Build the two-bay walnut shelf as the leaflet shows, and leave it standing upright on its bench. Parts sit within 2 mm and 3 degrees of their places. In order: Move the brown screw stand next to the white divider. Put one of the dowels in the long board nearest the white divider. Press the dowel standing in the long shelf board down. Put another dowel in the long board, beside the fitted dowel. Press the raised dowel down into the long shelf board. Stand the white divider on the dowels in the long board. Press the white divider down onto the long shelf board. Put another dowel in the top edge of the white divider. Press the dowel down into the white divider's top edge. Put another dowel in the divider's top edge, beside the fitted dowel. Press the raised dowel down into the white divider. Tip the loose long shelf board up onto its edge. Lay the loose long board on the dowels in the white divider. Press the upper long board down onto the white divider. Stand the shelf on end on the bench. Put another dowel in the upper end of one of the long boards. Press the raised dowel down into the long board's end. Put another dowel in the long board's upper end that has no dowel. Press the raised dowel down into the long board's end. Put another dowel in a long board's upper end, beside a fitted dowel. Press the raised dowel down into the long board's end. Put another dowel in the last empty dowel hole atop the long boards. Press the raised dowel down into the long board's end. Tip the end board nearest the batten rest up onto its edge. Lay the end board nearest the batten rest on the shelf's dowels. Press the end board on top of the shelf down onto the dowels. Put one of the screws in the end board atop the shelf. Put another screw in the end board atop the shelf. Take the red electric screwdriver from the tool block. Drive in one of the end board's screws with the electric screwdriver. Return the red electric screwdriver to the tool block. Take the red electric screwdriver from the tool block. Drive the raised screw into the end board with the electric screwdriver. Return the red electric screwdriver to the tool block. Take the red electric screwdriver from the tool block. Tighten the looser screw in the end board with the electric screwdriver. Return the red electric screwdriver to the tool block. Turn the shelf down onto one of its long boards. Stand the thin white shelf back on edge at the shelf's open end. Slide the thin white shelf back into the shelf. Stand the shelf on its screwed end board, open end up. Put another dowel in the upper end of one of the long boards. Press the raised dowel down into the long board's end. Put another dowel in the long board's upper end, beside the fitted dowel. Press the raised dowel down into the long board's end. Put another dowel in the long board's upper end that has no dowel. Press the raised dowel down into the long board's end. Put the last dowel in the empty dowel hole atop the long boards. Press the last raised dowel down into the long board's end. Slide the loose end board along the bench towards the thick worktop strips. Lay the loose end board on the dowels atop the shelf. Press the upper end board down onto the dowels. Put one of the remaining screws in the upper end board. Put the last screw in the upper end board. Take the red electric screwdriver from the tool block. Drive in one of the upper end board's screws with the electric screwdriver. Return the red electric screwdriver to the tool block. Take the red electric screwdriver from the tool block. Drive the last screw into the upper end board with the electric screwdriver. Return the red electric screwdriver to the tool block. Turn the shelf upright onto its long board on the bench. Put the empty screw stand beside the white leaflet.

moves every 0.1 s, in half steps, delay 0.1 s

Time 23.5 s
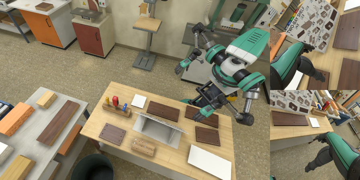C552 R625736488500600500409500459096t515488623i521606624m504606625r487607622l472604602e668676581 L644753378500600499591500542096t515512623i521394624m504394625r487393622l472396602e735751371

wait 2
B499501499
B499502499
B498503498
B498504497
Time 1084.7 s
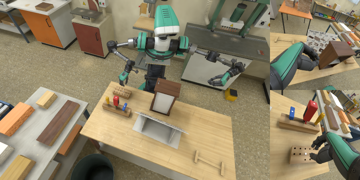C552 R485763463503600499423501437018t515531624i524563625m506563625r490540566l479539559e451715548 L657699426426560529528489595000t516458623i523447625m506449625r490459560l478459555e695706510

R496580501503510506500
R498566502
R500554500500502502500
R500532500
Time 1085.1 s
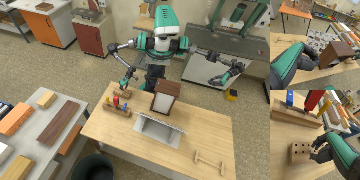C552 R484778463500600500420500440018t515531624i524563625m506563625r490540566l479539559e452720546 L657699426426560529528490595000t516458623i523447625m506449625r490459560l478459555e695706510

hold
R500500502
hold
hold
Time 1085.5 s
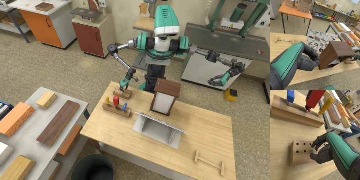C552 R484780463500600500420500440018t515531624i524563625m506563625r490540566l479539559e452721546 L657699426426560529528490595000t516458623i523447625m506449625r490459560l478459555e695706510

hold
R490508499
R484518498
R484524498
R490522499500500498500
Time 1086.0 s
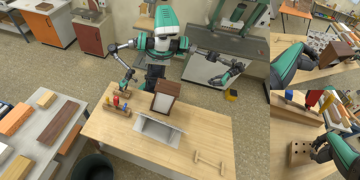C552 R482783463500600500420500440018t515531624i524563625m506563625r490540566l479539559e452721547 L657699426426560529528489595000t516458623i523447625m506449625r490459560l478459555e695706510

R494520499
R498518500
hold
R502504500
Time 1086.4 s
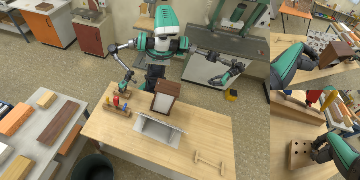C552 R481786463501600500420500441017t515531624i524563625m506563625r490540566l479539559e452721547 L657699426426560529528490595000t516458623i523447625m506449625r490459560l478459555e695706510

hold
Ri500499500
hold
R500500500
R500498500t500503500i500497500m500497500
Rt500505500i500495500m500495500
Rt500505500i500495500
Rt500505500i500494500m500495500
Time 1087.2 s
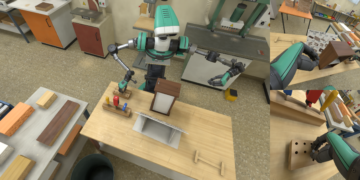C552 R481786463501600500420501441009t515535624i524559626m506559625r490540566l479539559e452721547 L657699426426560529528489595000t516458623i523447625m506449625r490459560l478459555e695706510

Rt500504500i500494500m500495500
Rt500505500i500494500m500495500
Rt500502499i500499499m500499499
Rt500505498i499499499m500499499r500501498l500500499
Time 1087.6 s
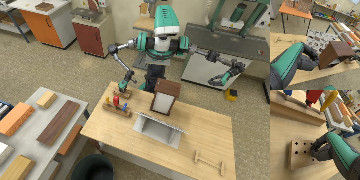C552 R481786463501600500420501440002t515537625i524553626m506555626r490540566l479539559e452721547 L657699426426560529528490595000t516458623i523447625m506449625r490459560l478459555e695706510

Rr500500497l500500498
Rt500506499i500497500m500496499l500500497
Rr500500497
hold
